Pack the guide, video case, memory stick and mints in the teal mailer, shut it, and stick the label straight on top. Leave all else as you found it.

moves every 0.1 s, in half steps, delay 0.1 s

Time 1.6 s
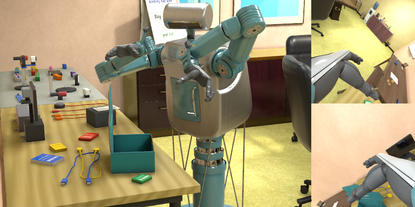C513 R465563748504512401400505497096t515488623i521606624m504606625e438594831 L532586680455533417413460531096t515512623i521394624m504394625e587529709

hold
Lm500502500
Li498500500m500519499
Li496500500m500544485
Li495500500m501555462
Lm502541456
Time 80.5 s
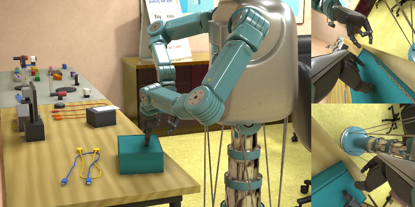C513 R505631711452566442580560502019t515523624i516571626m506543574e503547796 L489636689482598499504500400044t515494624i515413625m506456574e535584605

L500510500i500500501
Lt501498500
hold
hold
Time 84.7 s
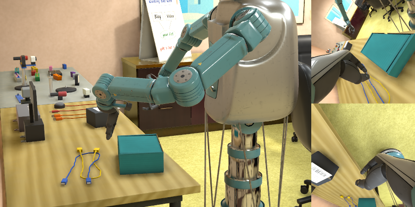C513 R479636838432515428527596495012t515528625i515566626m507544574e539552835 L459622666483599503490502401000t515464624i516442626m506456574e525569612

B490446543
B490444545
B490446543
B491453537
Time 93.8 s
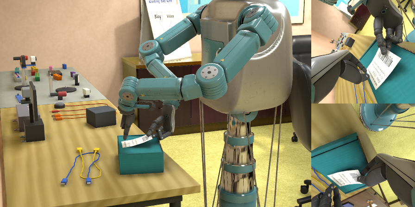C513 R493632690428534440547588494000t515539624i517550625m506544567e494566779 L469631686483599499510501401000t515464624i516442626m506456574e544573644

L502516494
L502510498
L500506500
L500506500
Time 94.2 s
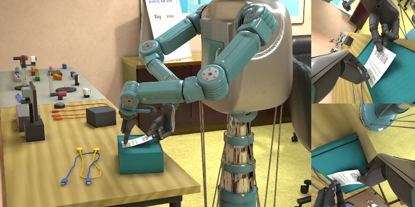C513 R493632690428534440547588494000t515539624i517550625m506544567e494566779 L470634685482598499511501401000t515464624i516442626m506456574e545574644

L500508500
L500508500
hold
L500506500
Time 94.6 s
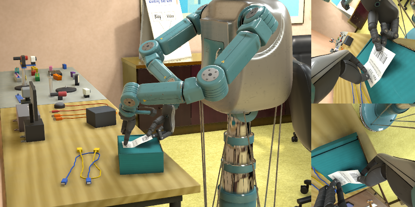C513 R493632690428534440546588494000t515539624i517550625m506544567e494566779 L470635685482598499511501401000t515464624i516443626m506456574e545575645

hold
Lt500499500
hold
L500508500
L500510500
hold
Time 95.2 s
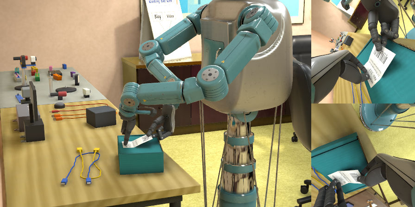C513 R493632690428534440546588494000t515539624i517551625m506544567e494566779 L469635685482598499511501401000t515464625i516443625m506456574e545575645

L500512500
Lt501499500
hold
Lt501498500i500499500
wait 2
R500498500t501503499
R500496500t500501500
R502496500t500499500i500501500
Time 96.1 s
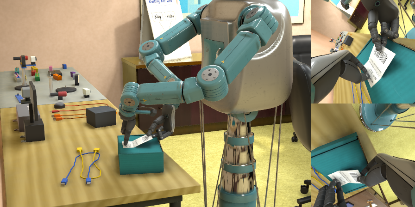C513 R493632690428534440546588494000t515539624i517550625m506544567e494566779 L469635685482598498511500401000t515464625i516442625m506456574e545575645

R502494500t500499500i500502501 Lt500499499
R506494502t500498500i499504501 L502514500
R510492501t500498499i499505501
R518494501t500492500i498513500m500500503 L502512500
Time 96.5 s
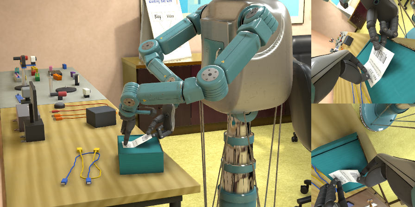C513 R493631690428534440546589494000t515536624i517553626m506544567e493566779 L469635685482598498511501401000t515464624i516443625m506456574e545575645

R528496502i498516500m500499505
R544498503t500496500i498516498m500500505 Lt500496499i500503499m500500499
R552498505t500501500i499508497m500500502 Lt500495499i500504499m500500497
R553502507i499502497m500500502 Li501505499
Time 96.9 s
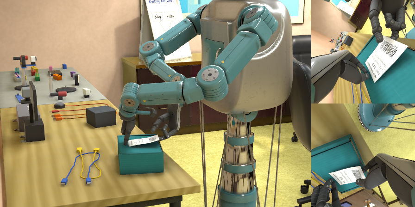C513 R499630690428534439547588494011t515530624i515569625m506544572e494567778 L469635685482598499511501401000t515462623i516444625m506456574e545575645

R549506507t500501500i500498498m500500502 L502512498t501495498i501505498m500500497
R542510505i500497500 L502514496t500505501i500497501m500500502
R532512502i500496501m500500502 Li499496502
R518508501i500495501 Li499495502
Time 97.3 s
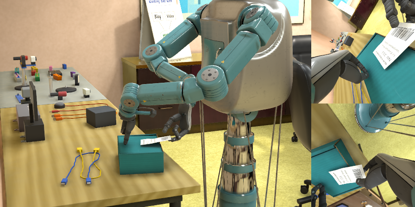C513 R510632692428534440546588494009t515532624i515567624m507544574e498572776 L469635686481598499511501401000t515461623i517446624m506456573e545575645

Ri500495501 Lt500504502i499494502
Ri500496501 L502516496
Ri500497501 Li499494501
Li499494501
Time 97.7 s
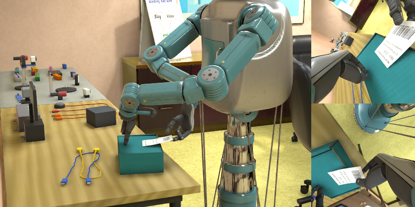C513 R511632692428534440546588494006t515532624i515562625m507544574e499572776 L469635685481598499511501401000t515462624i516444625m506456574e545575645

Ri500498500 L502514498t500504501i499494501
R496502498 Lt500505501
Li499494502
Lt500506502
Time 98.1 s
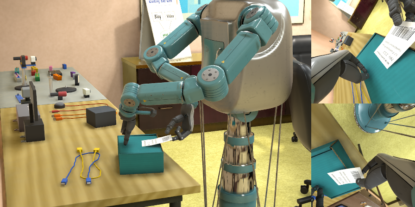C513 R511632692428534440546588494005t515532624i516560625m507544575e499572776 L469635685482598499511501401000t515462624i516444625m506456574e545575645

R498500498 Lt500506502
Ri500501500 Lt500506502i499493502
Ri499501500 Lt500507502i499493502
Rt500502500
Rt500505500i500501500 L502510498t500508501
Ri500500501 L502506498i499493501
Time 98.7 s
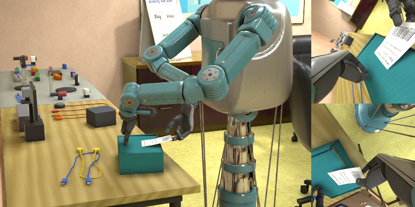C513 R511632692428534440546588494005t515532624i515561625m507544575e499572776 L469635685482598499511501401000t515462625i516443626m506456574e545575645

Rt500504500i500500501 L500496498i499493501
Rt500504500i500500499 L500484500
R496494500500498502500t500504500i500500499 L500472500t500499500i500499500
R488488501498498504500t500504500 L500470500t500495499i501504499
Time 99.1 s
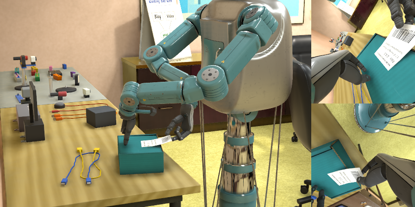C513 R510632691428534439546588494000t516538624i516561625m507544575e498572776 L469633685482598499511501401008t515469625i515437627m506456574e545574644

R474482498498498504500t500504500 L500478500i501505499
R460480495500498504500t500501500i500499500 L500486500i500504499
R450488495502498498500t500503498i501495499m500500498 L500494500
R445496494501498492500t500507497i501492498m500500497 Lt500499500i500501500
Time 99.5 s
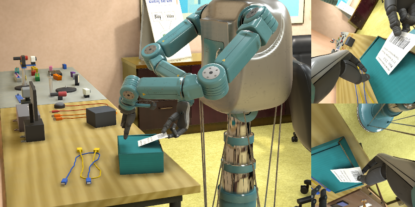C513 R504628691428532438544590495000t516542624i516561625m507544575e495567777 L469628685482598498511500401001t515465624i516442626m506456574e545573642

R452504495503500484500t500507497i501492497m500500497
R464512496504500476500t500506498i501494498m500500497
R476516498504500472500m500500497 L502504504500502498500
R484518499504500470500m500500497 L506508506
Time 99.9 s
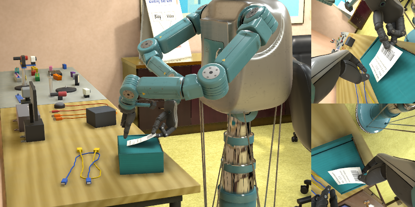C513 R495630690434543439556583497000t516545623i516556624m507544571e492563780 L470628685482598498511500401000t515464624i516442626m506456574e545573643

R492516499504500476500m500500497 L509508507
R494510498503500484500m500500497 L508510505500502498500
R498506498m500500497 L504506504
Rm500500497
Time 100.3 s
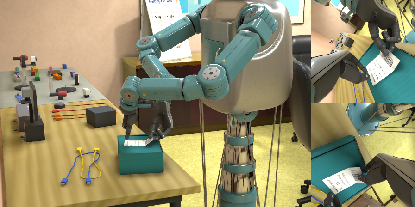C513 R493633690441554440569573499000t516545623i516556624m507544567e491562780 L471630686484599499510500400000t515464624i516442626m506456574e545573643

Rm500500497
Rt501505498i501494498
Rm500501498
hold
R500500502
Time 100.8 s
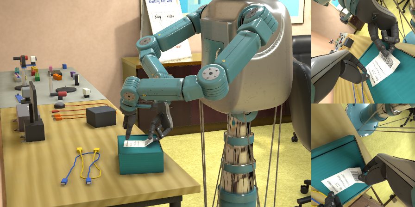C513 R493634690441554440569573499000t516545623i516556624m507544564e491562780 L471630686484599499510500400000t515464624i516442626m506456574e545573643

R502500504
hold
hold
hold
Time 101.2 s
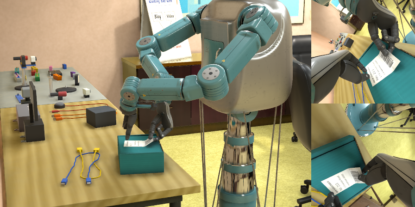C513 R494634690441554440569573499000t516545623i516556624m507545563e491562780 L471630686484599499510500400000t515464624i516442626m506456574e545573643

R500500502500498498500
R500498502500496498500
R498498504500492500500
R498498506500490500500
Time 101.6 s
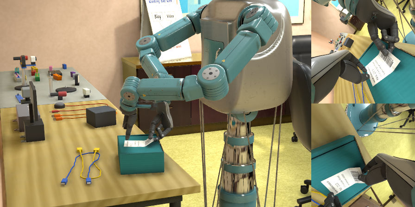C513 R494633690443555439569572500000t516545623i516556624m507545563e490561781 L471630686484599499510500400000t515464624i516442626m506456574e545573643

R498498506500492500500
hold
R500500502500498500500
hold
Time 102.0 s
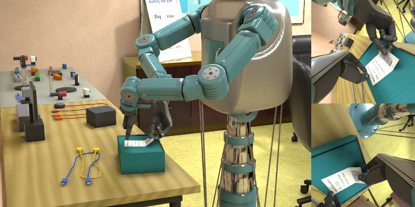C513 R494633691446555436569572503000t516545623i516556624m507545563e490560782 L471630686484599499510500400000t515464624i516442626m506456574e545573643

hold
L503502488500498500500
L508504471
L513508451502498502500
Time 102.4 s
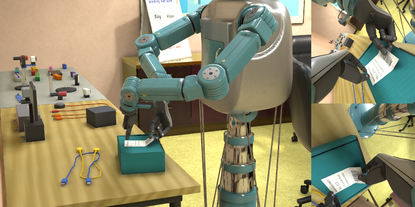C513 R494633691446555436569572504000t516545623i516556624m507545563e489560782 L472630685484599498510500401000t515464624i516442626m506456574e546574642

L514510441502496502500
L513514447
L510518463
L505518480
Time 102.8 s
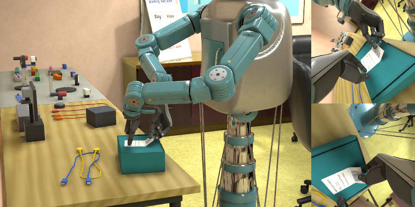C513 R494633691446555436569572504000t516545623i517556624m507545563e489560782 L474633674483598499512501401000t515464624i516442626m506456574e551574638

R500498500500500502500t502505498 L502514494
R500496500498500506500 L500508500
R502492502497500510500
R504486502497500518500
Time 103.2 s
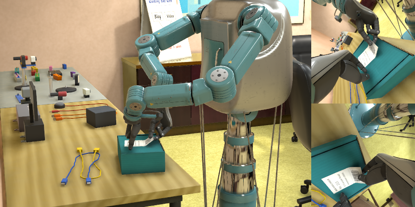C513 R494632691445552435567574503000t516545623i517556624m507545563e490560782 L475635672483598499512501401000t515464624i516442626m506456574e551574638

R506482502496502528500
R508480501492502533500
R510480501492504531500t501506498
R506490500493504522500
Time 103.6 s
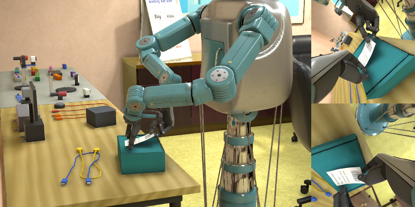C513 R495628691435538434551586499000t516545623i517556624m507545563e491563782 L475635672483598499512501401000t515464624i516442626m506456574e551574638

R504502498497502512500
R500514500
R498522500500500498500
R500520500
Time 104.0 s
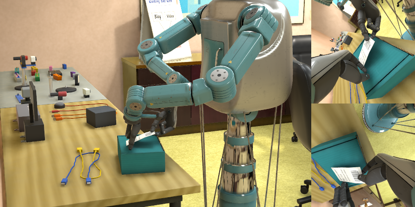C513 R495629691431531435544590497000t516545623i517556624m507545563e493566781 L475635672483598499512501401000t515464624i516442626m506456574e551574638

R500514500
hold
hold
hold
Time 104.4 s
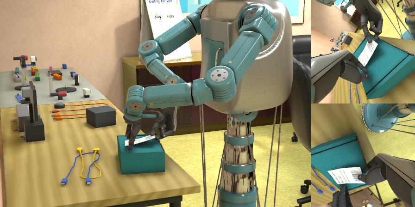C513 R495631691431532435544590497000t516545623i517556624m507545563e493567781 L475635672483598499512501401000t515464624i516442626m506456574e551574638

hold
hold
R498500498 Li500501499
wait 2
Li500499501
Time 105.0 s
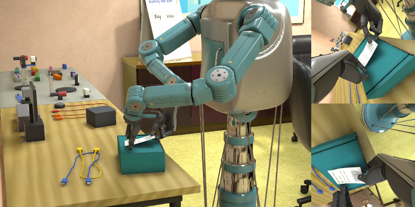C513 R495631691431532435544590497000t516545623i517556624m507545563e493567781 L475635672483598499512501401000t515464624i516443625m506456574e551574638

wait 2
R498500500502498500500 L500496502
R498500502504498500500 L498488504
R498500502506496500500 L497478512
R498500504508492501500 L497474522500498500500
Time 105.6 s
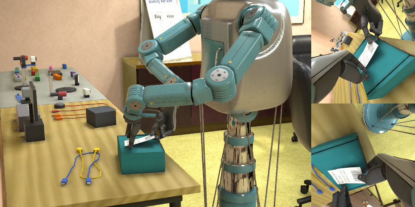C513 R495631691432533434545589499000t516545623i517556624m507545563e493566781 L474633673483599499512501401000t515464624i516443626m506456574e551574638

R496498504508492501500 L496482536
R496498504508492501500 L493490547
R498500502508494501500 L491498551e487500513
R498500502506496500500 L493502547500498500500
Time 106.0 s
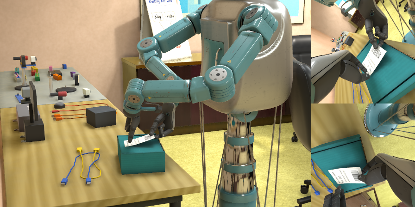C513 R494631692436536433543590507000t516545623i517556624m507545563e491563780 L473630681483599499513501401000t515464624i516443626m506456574e549574640

R498500500502498500500 L496504534
L497504520
L499504510
hold
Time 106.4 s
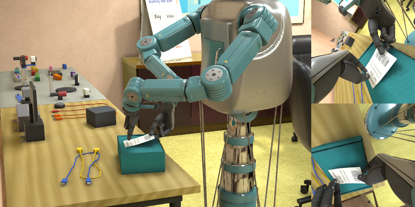C513 R494631692437537432543590509000t516545623i517556624m507545563e491562779 L473630687483599499514501401000t515464624i516443626m506456574e547574642

hold
hold
L502506498500502500500
L504512496
L504516498
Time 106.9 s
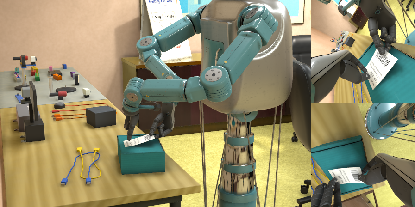C513 R494631692437537432543590509000t516545623i517556624m507545563e491562779 L473632687483599499513501401000t515464624i516443626m506456574e548575642

L502516498
L500514500
L500512500
L500508500
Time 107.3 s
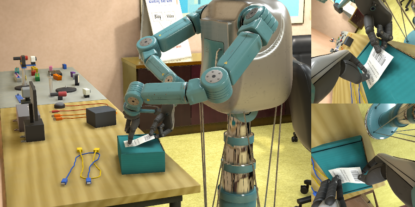C513 R494631692437537432543590509000t516545623i517556624m507545563e491562779 L473634687483599499513501401000t515464624i516443626m506456574e548576643

L500508500498500500500
hold
L500506500
R500502500500500496500 L500500498
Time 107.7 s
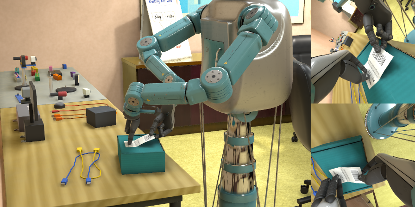C513 R494631692437537432543590509000t516545623i517556624m507545563e491562779 L473635687483598498513501401000t515464624i516443626m506456574e548576643

R500502500501500492500 L502492498
R498502500503500484500 L512484501501500492500i499499500
R496504500505500478500 L522478503503500482500
R494504500504500476500e490476501 L532486504504500474500
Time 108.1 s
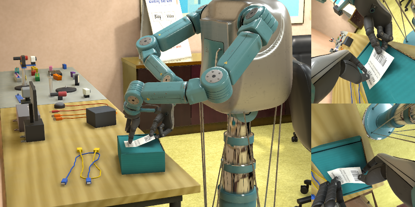C513 R494632692440544433551585510000t516545623i517556624m507545563e490560780 L475633687487599499513501401000t515464624i516443626m506456574e548575642

R494504498502500476500 L538496505504500474500
R498502498503500482500 L534506506503500480500
R498502498501500488500 L524512502501500488500
R500500500 L512516501502500494500
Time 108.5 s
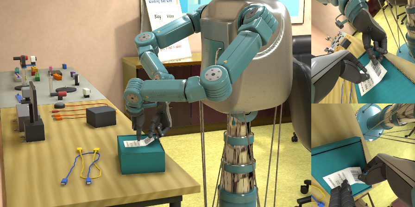C513 R494633692447554434563576512000t516545623i517556624m507545563e489557780 L483632688503600501513501401000t515464624i516442626m506456574e548575642

L504518502
L500516502
L500512500
L500510500
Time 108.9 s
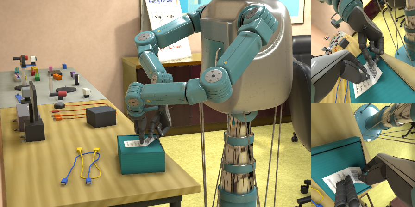C513 R493633692448554434565575511000t516545623i517556624m507545563e489557780 L484635688505600502513501401000t515464624i516442626m506456574e548576643

L500510500
R502500500 Li500501500
hold
hold
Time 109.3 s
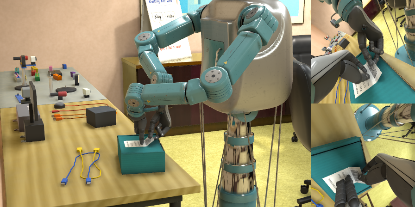C513 R493633692448554434565576512000t516545623i517556624m507545563e489557780 L484635689505600502513501401000t516464625i516443626m506456574e548576643

Rt500503499i500497499 L500512498i500500499
R500498500t499500500i500499500 L500514498
R498496500t500499500i500501500 Lt499499500i500499500
R496494500t500498500i500502500 L502516500t498500500
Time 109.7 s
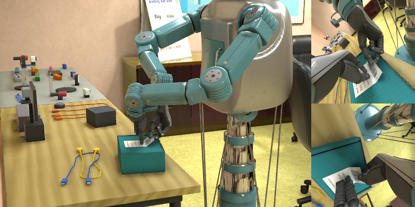C513 R493633692448554434564576512000t516544623i516557624m507545563e489557780 L483635688505600501513501401000t516463624i516443625m506456574e547575643

R498496500t500498500i500503500
R502498500t500497500i500503500 Lt497500500
R506498500
R510498501 Lt497500500
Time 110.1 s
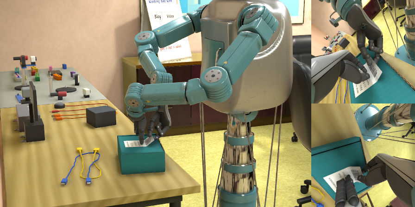C513 R493632692448554434564576511000t516541623i517561625m507545563e488557780 L483635688504600501513501401000t516463624i516443625m506456574e547576643

R514498501
R518498503 Lt496501500
R520496503i499499499
R520496503
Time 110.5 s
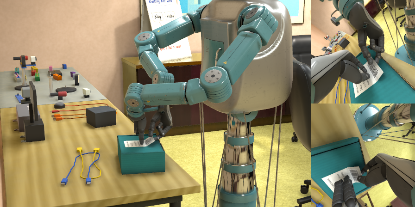C513 R494632692447554434564576511000t516541623i517562625m507545563e489557780 L483635688505600501513501401000t517463624i516443625m506456574e548576643

Ri499499498 Lt495501500i499498501
hold
Rt500495500i500501500m500499503
Rt500493501i500501502m500498504
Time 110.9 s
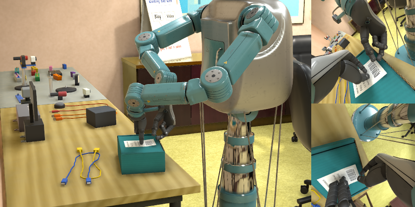C513 R497632693448554434564576512000t516540623i516561623m507545563e489557780 L484635688504600502514501401000t515464624i516444625m506456574e548576643

Rt500493501m500499508 Li499497501
Rt499495501m499501505 Li499496501
Rm500500503 Lt497501501
Rm500500502
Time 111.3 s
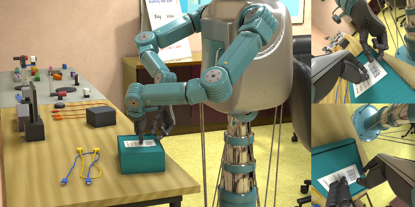C513 R497632692448554434565576512005t515533624i516562625m506544570e489557780 L484635688504600502513501401000t514463624i516444625m506456574e548576643

R498502498i499500500m500500502 Lt498501501
Rm500500502 Lt498502501i499496501
Rm500500502
Rm500500502 Lt498503501
R502500502 L502510500t499503500
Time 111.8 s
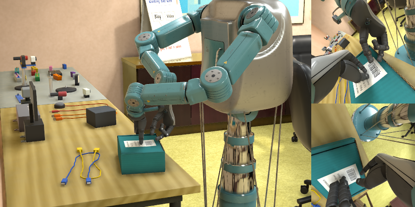C513 R497632692448554434564576512005t515532624i515562625m507544573e489557780 L484635688504600501513501401000t514462625i516442626m506456574e547575643

R506498506 L502500500t499504500
R517496513 L504494502
R529492520 L510490501t500502500
R534482532t500494500i500506500 L522490503t501499500i500501500
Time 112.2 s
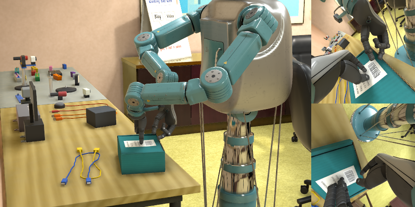C513 R501631695448554434565575512005t515532624i515562625m507544574e488558782 L485634688505600501513501401003t513466625i515440626m506456574e548575642

R529472546t500488500i500511500 L532496504t502498500i501502499
R520462557t500484500i500516500 L532502506
R510454565t500487500 L524506504i500502499
R503446572i500507500 L516512501
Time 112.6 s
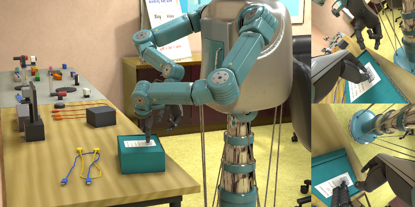C513 R505623707448554434565576511028t515518624i515577625m507544574e485554792 L491634689504600501513501401000t515464625i516442625m506456574e554577639

R501444574 L506516502
R499448568 L502514500
R498454560 L500514500
R499464548
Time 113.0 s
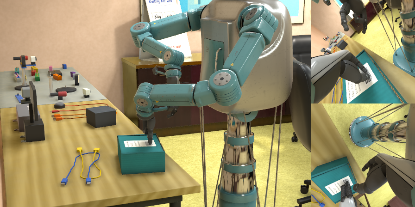C513 R506612722448554434565576511032t515514624i515579625m507544574e483546807 L491635689504600502513501401000t516464625i516443625m506456574e554577639

R498476532 L502514502
R497488518
R498496506 Lt499500499
L502514500
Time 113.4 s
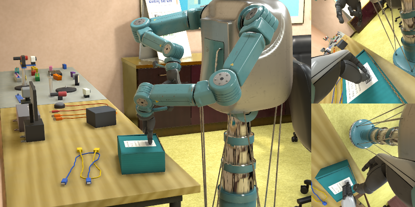C513 R506608726448554434565575512032t515514624i515579625m507544574e483543812 L491636689504600501513501401000t516464624i516443625m506456574e554577639

hold
hold
L502506500t500495499i501504499m500500499
L502498498t500491498i501507498m500500497
L504482494t500490497i501509497
